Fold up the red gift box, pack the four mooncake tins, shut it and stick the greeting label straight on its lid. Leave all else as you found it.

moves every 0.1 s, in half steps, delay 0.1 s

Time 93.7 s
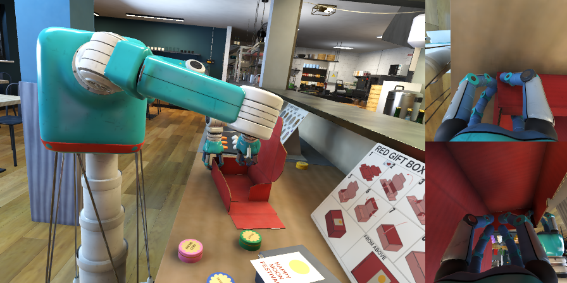C514 R539572483503583555439458567015t500486623i514500623m500514623r486500623e525515383 L510594505501600499552500586011t500518618i505500613m500494614r488500616e479500559

R484494595547520550500r499500500
R484494592546518549500
R485500584536512542500
R486506572528508533500
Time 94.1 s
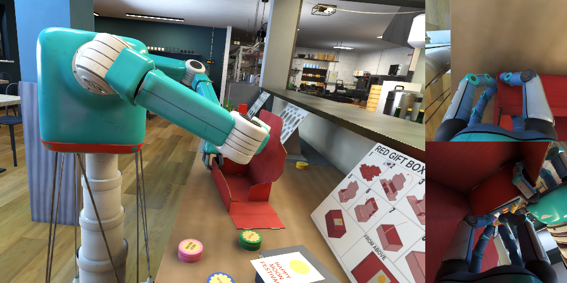C514 R536570505487557581472419552015t500486623i515500623m500514623r485500623e520532393 L510594505501600499552500586011t500518618i505500613m500494614r488500616e479500559

R485516556516504519500
R487524540505502506500
R493516522
R497504508
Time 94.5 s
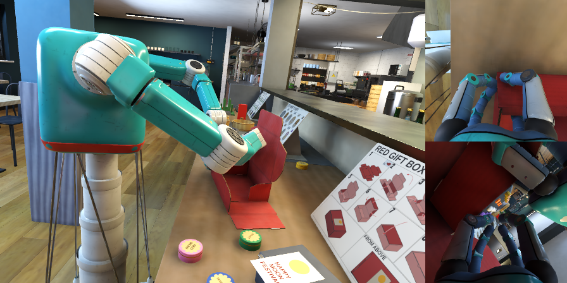C514 R533573518481542589489409541015t500486623i515500623m500514623r485500623e513541405 L510594505501600499552500586010t500518618i505500613m500494614r488500616e479500559

hold
Rt500498501
R500500500t500502501i496500500m500497500r503500500 L489514504t500485492i488500492m500512492r518500489
R510504497500506500500t500501500i496500499m500497499r503500499 L489518504t500490495i494500497m500507496r512500494
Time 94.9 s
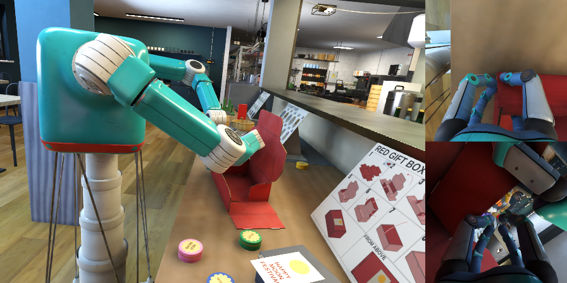C514 R533574519482543589488410541014t500487622i515500623m500514623r485500623e512541406 L510594505501600499552500586010t500518618i505500613m500494614r488500616e479500559

R519510494501512498500t500505497i491500496m500491496r509500496 L489522504t500493497i498500499m500503499r508500497
R518514493501510498500t500509495i486500492m500486492r515500492 L489526504t500496499i501500501m500500501r505500499
R511518496500506500500t500508496i486500492m500486492r515500492 L490524503t500499500i503500502m500498501r502500500
R504522498t500502500i492500497m500493497r507500497 Lt500501501i503500502m500497501r502500500
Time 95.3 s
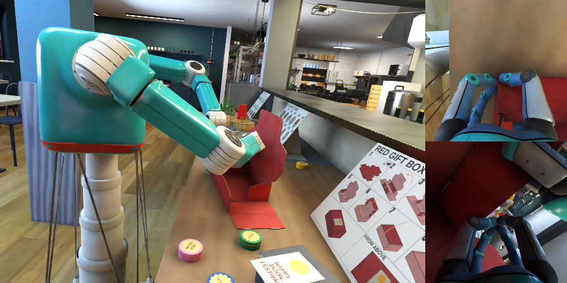C514 R536575518487542590490409541000t500494619i508500620m500507620r492500620e512542405 L510596506501600500551500586010t500516618i507500615m500493615r487500617e479501558

R502526497t500495503i500500501m500501502r499500501 Li503500502m500497501r502500499
R502534497m500501501 Lt500495500i497500500m500503500r509500498
R501538496t500494503m500499500r501500500 Lr508500498
R501534496t500487507i501500501m500501501r499500501 L497504500
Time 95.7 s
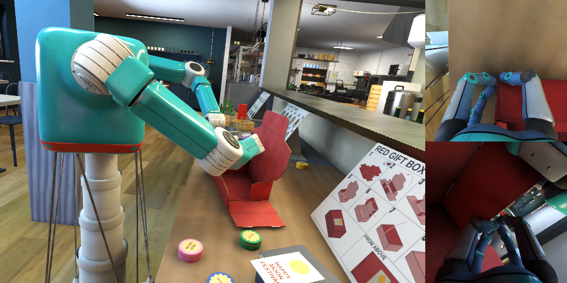C514 R536577518488542590491409541000t500501616i510500622m500510622r490500622e511543405 L509598506501600500552500586013t500517619i509500617m500490616r485500618e479502558

Rt500482510 Lt500495499i496500499m500504499r509499496
Rt500479511 Lr509499496
Rt500475514 Lr509499496
R497518498t500470516 Lt500495499m500504499r509499497
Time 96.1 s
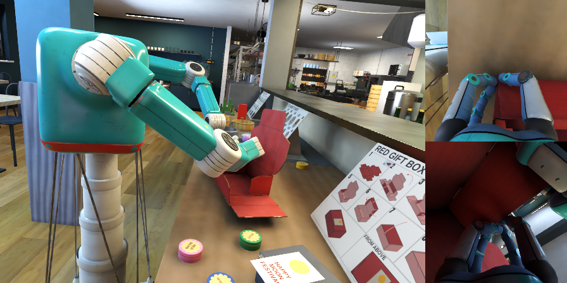C514 R537579517489542590491409541000t500505612i510500623m500512624r489500622e510544406 L509598506501600500551500586009t500515620i507500617m500493617r487500618e479502558

R497524498t500468515 L495506496t500494498r509499497
R497532498t500466514r500500501 L495508496r509499497
R496540495t500465514 L495510496r508498496
R498544493t500463514 Lr508498496
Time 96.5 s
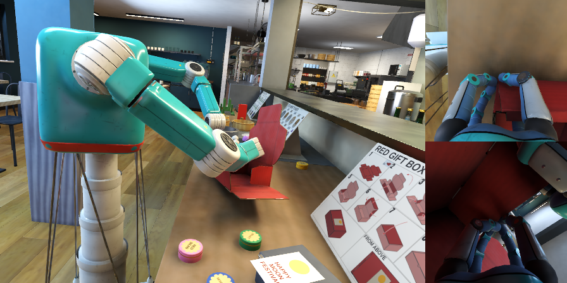C514 R537579518488541591491409540000t500501616i511500623m500511623r489500623e509545407 L510598507501600500551499586008t500515621i507500617m500493618r488500619e479502558

Rt500461513r501500500 L495508494r508498497
Rt500459513 Lr508498497
R498542489 Lr508498497
Lr508498497
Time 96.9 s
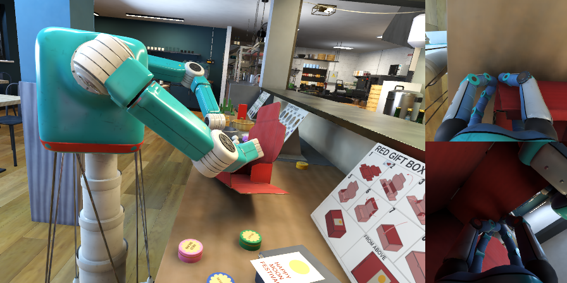C514 R536580518489540591491408539000t500501615i511500623m500511623r489500623e509545407 L510598507501600500551500586008t500515621i507500617m500493618r488500618e479503559

Rt500459514 Lr508498497
Rt500458514i499500499 Lr508498497
R497544490 L495510494r508497497
R497546490t500457514 L495514494r508497497
Rt500457515r501500499 Lr508497497
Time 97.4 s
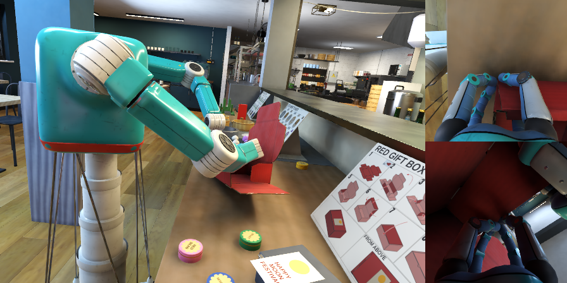C514 R537580518489540591491408539000t500500615i511500623m500511623r489500624e509546407 L510598507501600500551500586008t500515621i507500617m500493618r488500618e479503559

Rt500456515 Lr507497497
Rt500455515 Lr507497497
Rt500454515 Lr507497498
R498546489 Lt499495498r507497498
R499544484 L495510494t499495498r507497498
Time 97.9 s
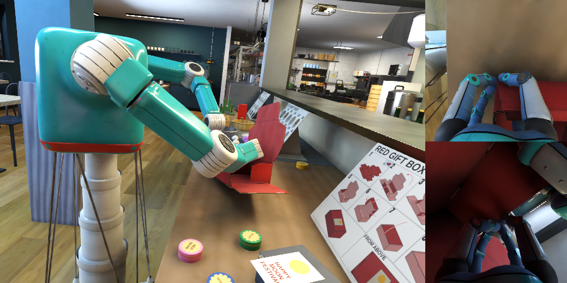C514 R537580518489539591491408539000t500500615i511500623m500511623r489500623e508546407 L510598507502600499551500586008t500515621i507500617m500493618r488500618e479503559

R500542477t500453515i498500500 Lr507496498
R500542473e499506484 L495508494t499495498r507496498
R501542471 L494506495t499495498r507496498
R501542471 L494504495t499495498r507496497
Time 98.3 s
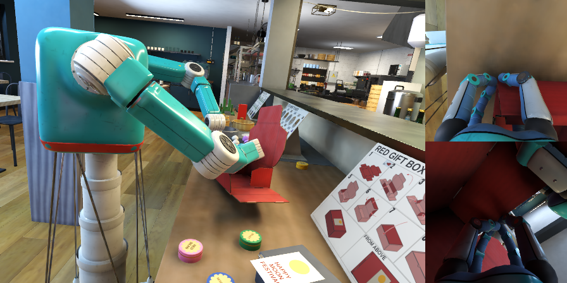C514 R537579516489539591491408538000t500500616i511500624m500511623r489500623e509545405 L510598507501600500551499586008t500514621i507500617m500493618r488500618e479503558

R502544474 L495502496t499496498r508496497
Rt500454513i498500499 Lt499496498r510496495
R498546489 Lt499496498r510496494
Lt499495498i494500498m500505497r513496493
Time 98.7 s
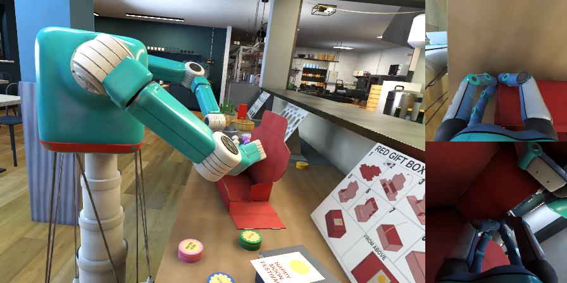C514 R537579513488539591491408538000t500499617i511500624m500511623r489500623e510545402 L509598506501600500551499586008t500514621i507500617m500493618r487500620e479503558

Lt499495498r513496493
Ri498500499 Lt499495498r513496493
Lt499495498m500505498r513495493
R499542492 Lt499493497i493500496m500508496r515495491
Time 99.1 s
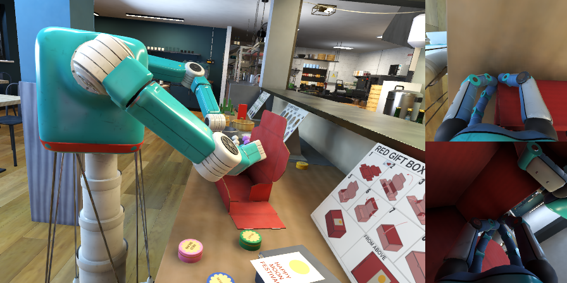C514 R537579513488539591491408538000t500499618i511500624m500511623r489500623e510545402 L509598506501600500551499586007t500514621i506500618m500493618r487500620e479503558

R499528494i499500498 Lt499486492i485500489m500516489r522495484
R498510496496500499500t500455512 Lt499485491i482500487m500518487r525495482
R500490497498500499500 Lt499484491i482500487m500519486r526495481
R502474494500500500500i500500501r501500500 Lt499485491r526495481
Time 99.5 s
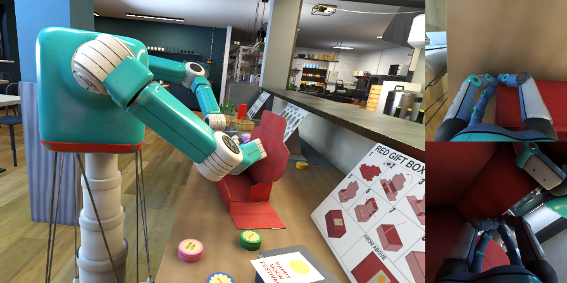C514 R537578513488540591491408539003t500495620i511500622m500511623r489500623e511545401 L509598506501600500552500586005t500513620i505500617m500494618r488500619e479503558

R505464474498500499500i501500501r500500501 L497498500500500500500t499485492r524495483
R504460448492498497500t500476503r499500500 L496496502t499485491r525495482
R494460428490494487500t500504500e529456424 L485496506501496498500t499487493i485500490m500516489r522495485
R486468415483488475500t500524496 L472496511501490498500t499492496i490500494m500511493r517494489
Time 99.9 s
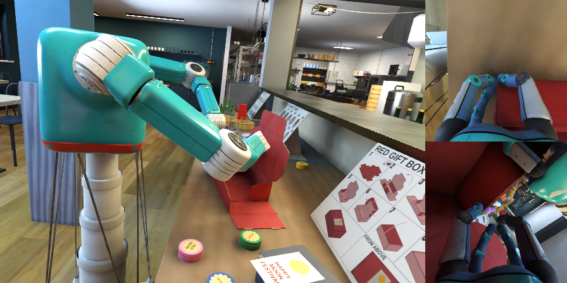C514 R538570507488542590490409541040t500457630i511500623m500511623r489500623e515540393 L509598506500600500552500586005t500513621i505500617m500494618r488500620e479502558

R479482404479484467500t500526495 L463498513500488500500t499492496r517494489
R476494402477482463500t500521494 L464500511500490500500t499492496r520494487
R474496401477480460500 L477498508500494500500t499492496r520494487
R474496401476478462500 L490498503t499492496r520494487
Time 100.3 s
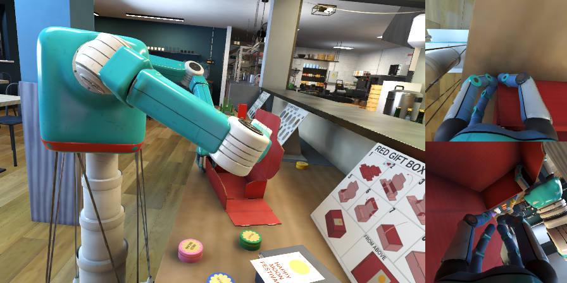C514 R535567487491557582465421551014t500483625i511500623m500511623r489500623e519529374 L503598509501600500545499589006t500513621i505500618m500494618r488500620e477501562

R472498400475476464500 Lt499492496r520494487
R474498401473474465500 Lt499492496r520494486
R473498403472474467500e487444438 Lt499492496r520494486
R473498405474474468500e483444442 Lt499492496r520494486
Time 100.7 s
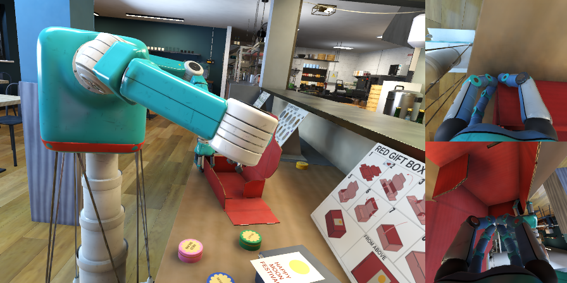C514 R529567464497573568436446555009t500489623i511500623m500511623r489500623e517518357 L502598509501600500544499590006t500513621i505500618m500494618r488500620e477501563

R478498422479476474500 Lt499492496r520494486
R486496442483482482500 Lt499492496r520494486
R491498468489490492500 Lt498492496r520494485
Lt498492496r520494485
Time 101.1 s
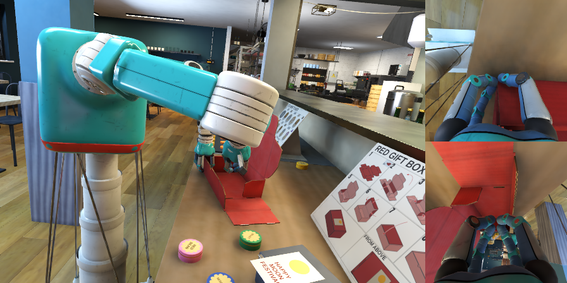C514 R525567446502584555419470549009t500489623i511500623m500511623r489500623e513508347 L502598509501600500544499590006t500513621i505500618m500494618r488500620e477501563

Lt498492496r521493485
Lt498493496r521493485
Lt498493496r521493485
Lt498493496r521493485
L496496499t498493497r521493485
R496496499 Lt498493497r521493485
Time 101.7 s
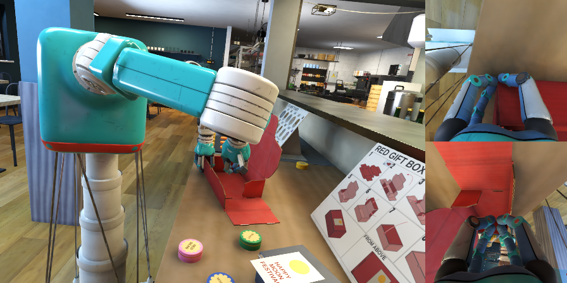C514 R525567445502585553418471549009t500489623i511500623m500511623r489500623e513507346 L502598509501600500544499590007t500514621i505500618m500494618r489500620e477501563

L496496499t498493497r521493485
Lt498493497r521493485
Lt498493497r521493485
Lt498493497r521493485
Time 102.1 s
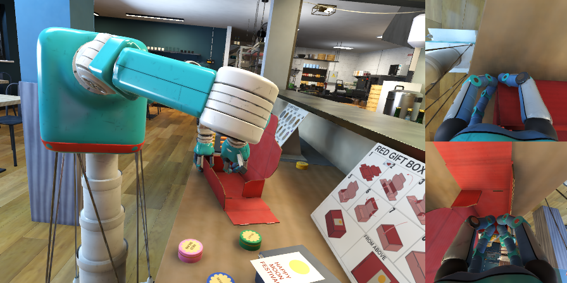C514 R524567445502585553418471549009t500489623i511500623m500511623r489500623e513507346 L501598509501600500544499590007t500514621i505500618m500494618r489500620e477501563

Rt500496500i504500500m500504500r496500500 Lt499495498i493500496m500508496r516496490
Lt500499500i498500499m500503499r505498498
Rt500497500 Lt500501500i501500500m500499500r499500500
Lt500502500i502500500m500498500r498500500
Lt500503499i503500499m500497499r497500499
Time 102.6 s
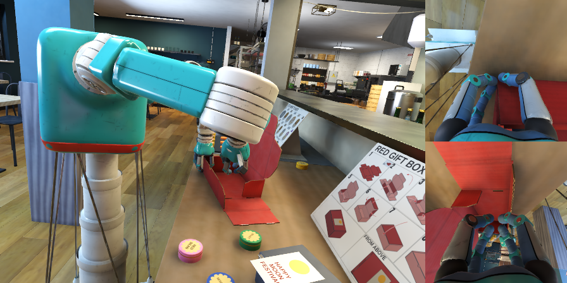C514 R524567445502585553418471549016t500485623i514500623m500514623r486500623e513507346 L501598509501600500544499590009t500515622i507500619m500492619r487500621e477501563

R498498499 Lt500505500i505500500m500495500r496500500
Lt500511500i514500502m500487502r488500501
Lt500509501i515500504m500486503r485500502
Lt500506501i513500504m500488503r491500502
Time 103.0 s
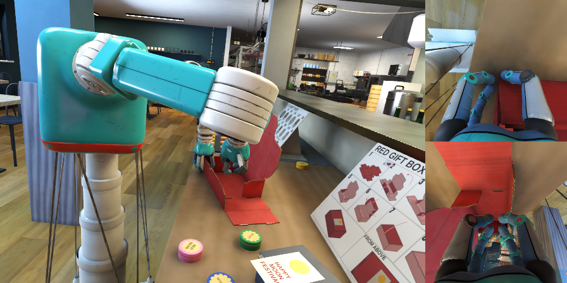C514 R524567445502585553418471549016t500485623i515500623m500515623r485500623e513507346 L501598509501600500544499590025t500523622i515500620m500484620r480500621e477501563

Li508500502m500492502
L497496500i505500502
L496490499i503500501r498500502
L496482499
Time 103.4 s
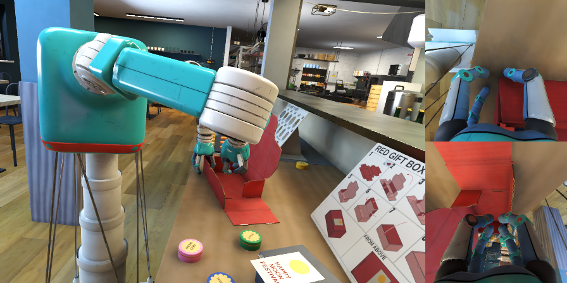C514 R524567445502585553418471549016t500485623i515500623m500515623r485500623e513507346 L501597509501600500544499590039t500527623i525500623m500475622r474500623e477501563

L495472496r500500501
L495460496m500499501r501500500e499466504
L497434500
L500414497
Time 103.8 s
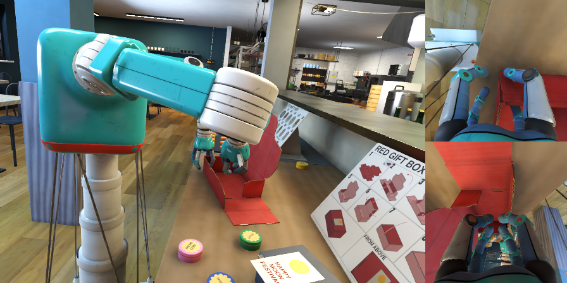C514 R524568445502585553418471549016t500485623i515500623m500515623r485500623e513507346 L500590509501600500544499590040t500527623i526500623m500473623r473500624e477497564

L509418492500502500500
L522440484
L547468470500504500500
L569490457502508501500
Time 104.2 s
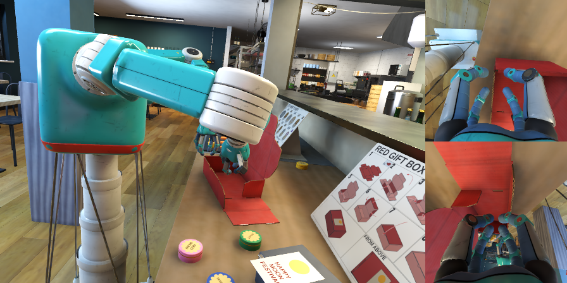C514 R524567445502585553418471549016t500485623i515500623m500515623r485500623e513507346 L504575506501600500545499589040t500527623i526500623m500473623r473500624e476486565

L579506451502508501500
R496500495 L575518453500508500500
R483508475504496501500 L555542466e524540441
R471516451508494503500 L533566479500502500500
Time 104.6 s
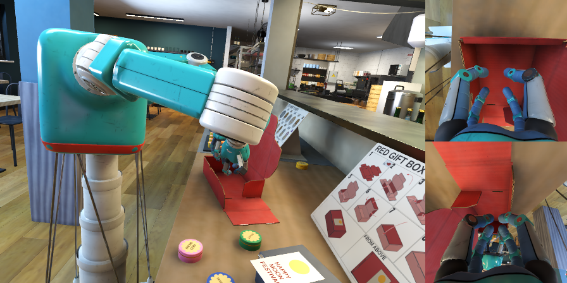C514 R524568444502584554417471548016t500485623i515500623m500515623r485500623e513507346 L520578496500600500551500586040t500527623i526500623m500473623r473500624e482492552

R459524427510492507500 L514578488500502500500
R454534421511490508500 L502580497
R461542441510492507500 L499558502
R469554472505494504500 L497538500
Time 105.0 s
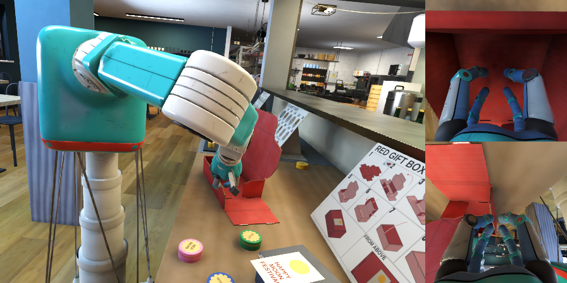C514 R515575429494580560416463541016t500485623i515500623m500515623r485500623e502504334 L523595494499600500551500586040t500527623i526500623m500473623r473500624e484504544

R481564506 L499530502
R493562530 L498532503
R514542538498498506500 L498532503
R537520537494498511500 Li500500501r499500501
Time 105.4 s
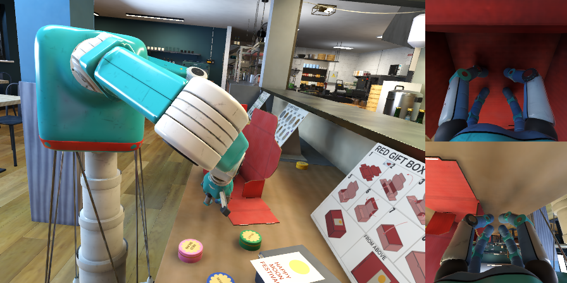C514 R512588432491579561416461538016t500485623i515500623m500515623r485500623e501513334 L524598494500600500551500586039t500526623i527500622m500474622r474500622e484508543

R558506536489496512500 Lt500498500i497500500m500502500r503500500
R568496536485494514500 Lt500494498i492500498m500508498r508500498
R564492545484496511500 Lt500491497i488500496m500512496r512500496
R553492557485498506500 Lt500491497i487500496r513500496
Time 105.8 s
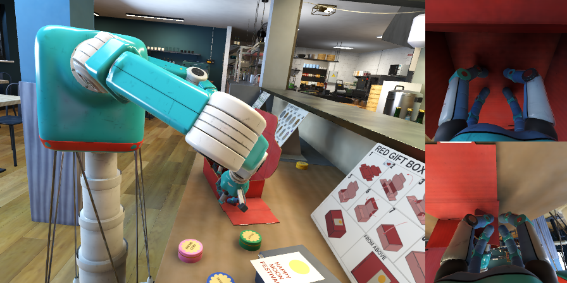C514 R523589439482582553419457539016t500485623i515500623m500515623r486500622e510517346 L524598494501600500551500586035t500525622i525500621m500476621r476500621e484508543

R538494566488498503500r499500501 Li492500498r508500498
R520496570492498501500 Lt500497501i497500500m500502501r503500500
R498500570495498504500 Lt500500502i502500502m500498502r497500502
R480500567496498509500e522508564 Lt500502503i505500503m500495503r494500503
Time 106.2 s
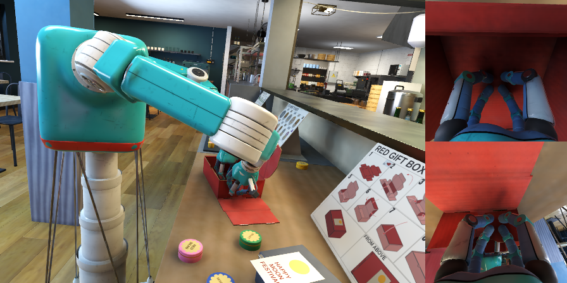C514 R530588454478586546419458541016t500485623i515500623m500514623r485500623e518519362 L525599495501600502551498586021t500520619i515500618m500485618r486500618e484508543

R469498559495496514500 Lt500503503i506500503m500494503r493500503e501514496
R468498543495496516500 Lt500504503i507500504m500493504r492500504
R480498520496498512500 Li508500504m500492504r491500504
R494498505m500502501 Lt500505503i509500504m500491504r491500504
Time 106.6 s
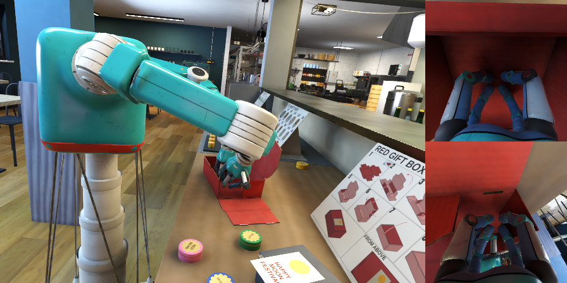C514 R523588465468585543423451540015t500485623i515500623m500514623r485500623e522521374 L525599495502600502551498586022t500520619i515500619m500485618r485500619e485507542

Lr490500504
Lt500505503i509500504
L489524494i509500504m500490504
hold
R503500500 Lt500505503i509500504r490500504
R504500498
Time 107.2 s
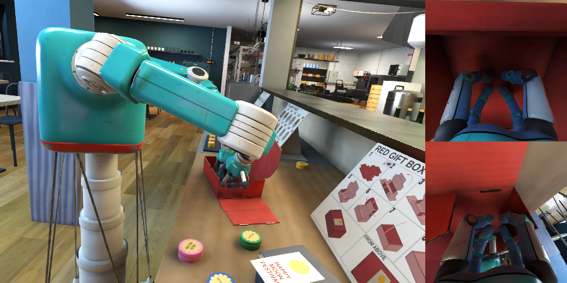C514 R523588465468585542423451540016t500485623i515500623m500514623r485500623e522522376 L525599495501600501551498586023t500521620i516500619m500484619r484500619e485507542

Rm500502500 Li509500504
hold
hold
R507486490504504481500t500495500i505500500m500506500r495500500 Lt500505503
R513470480509510464500t500493500i507500500m500510500r493500500
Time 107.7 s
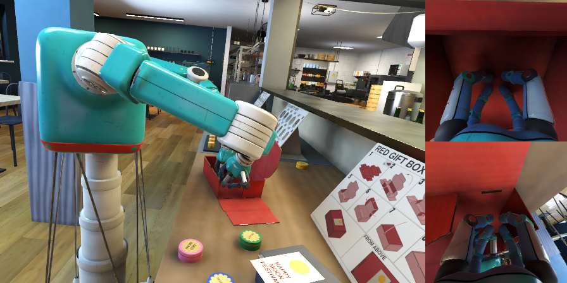C514 R523588465468585542423451540017t500485623i515500623m500515623r485500623e522522375 L525599495501600501551498586024t500521620i516500619m500483619r484500619e485507542

R517448468510510460500m500510500
R522436457507510460500
R529440447501508468500
R534458438494506481500m500499500
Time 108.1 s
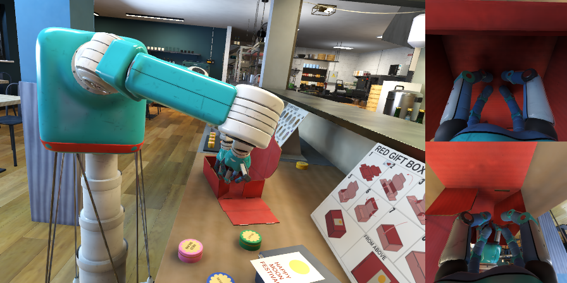C514 R528579458497587549415472544032t500479623i521500623m500524623r479500623e521512363 L525599495501600501551498586024t500521620i517500619m500483619r483500619e485507542

R536486427489504484500m500497500
R538508419486504485500m500496500
R537520413485504486500
R536524415485504486500
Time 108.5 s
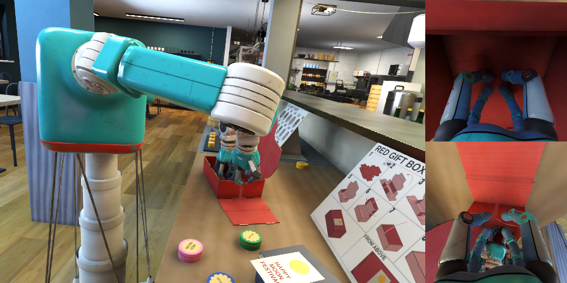C514 R536575442511590542414488549032t500479623i522500623m500523623r478500623e517505351 L524599495501600501551498586024t500521620i517500619m500483619r483500619e485507542

R536528422485502486500
R531534431488502489500
R521544451493502492500
R514550471
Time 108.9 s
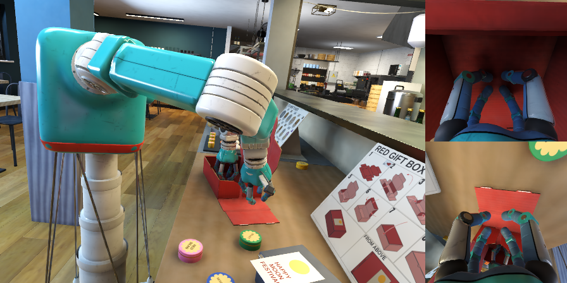C514 R543581425521592533414501551030t500479623i522500623m500522623r478500623e511504344 L524599495501600501551498586024t500521620i517500619m500483619r483500619e485507542

R509550484498500499500e501520506
R507544488
R505526494
hold
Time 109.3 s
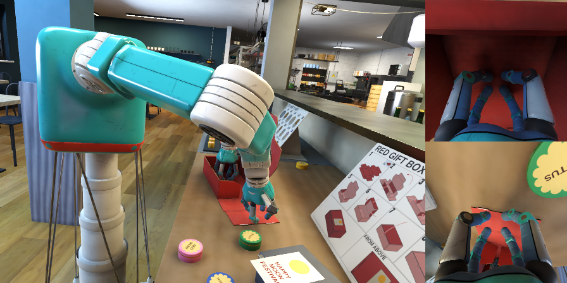C514 R546592420523592531415504552030t500479623i522500623m500522623r478500623e511508343 L524599495501600501551498586025t500521620i517500619m500483619r483500619e484507542

hold
hold
hold
R499508504
R498516509
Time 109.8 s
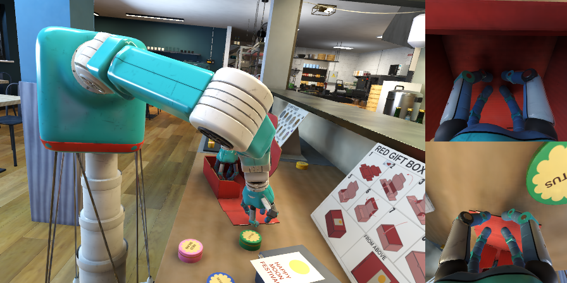C514 R546593420523592531415504552030t500479623i522500623m500522623r478500623e511509344 L524599495501600501551498586025t500521620i517500619m500483619r483500619e484507542

R498516513
R498510516
R498504516
R497502518i502500501
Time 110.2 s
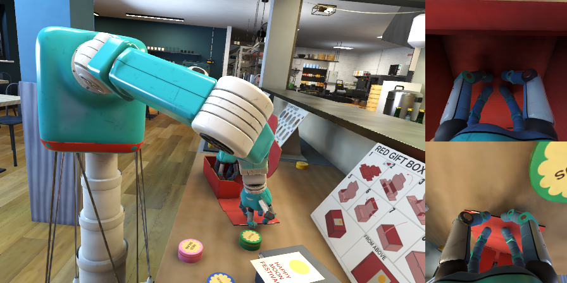C514 R545596423523592531415504552030t500479623i520500622m500522623r478500623e512511346 L524599495501600501551498586025t500521620i517500619m500483619r483500619e484507542

hold
Ri501500502
R497504510i501500502
hold
R496504509503500502500
R496500509515498506500i500500502
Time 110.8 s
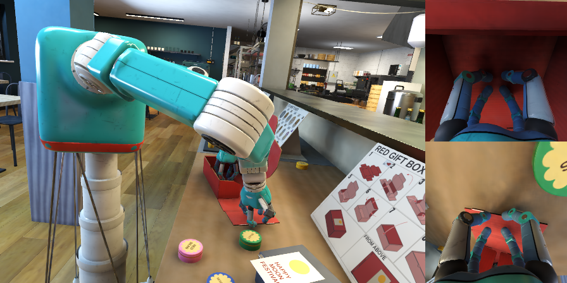C514 R545596423523592530415505552030t500479623i522500623m500522623r478500623e512512347 L524599495501600501551498586025t500521620i517500619m500483619r483500619e484507542

R496494509530494510500
R495492506536494512500
R495490504538494513500i497500500
R496484505536496512500
